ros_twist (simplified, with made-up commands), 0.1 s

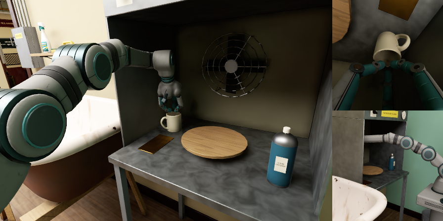R 858 211 125, 40 14 -91, 15 96 21, 18, tips 0 -19 178, 17 9 179, -16 9 178. Camera 69 -299 431, 77 55 -32, 56 -82 -5

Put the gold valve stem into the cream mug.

twist: {linear: {x: -0.048, y: -0.021, z: 0.117}, angular: {x: 0.00, y: 0.00, z: 0.00}}
gripper: {position: 0.018}
thumb: {thumb_x: 0.000, thumb_y: 0.000, thumb_z: 0.000}
index: {index_x: 0.000, index_y: 0.000, index_z: 0.000}
middle: {middle_x: 0.000, middle_y: 0.000, middle_z: 0.000}
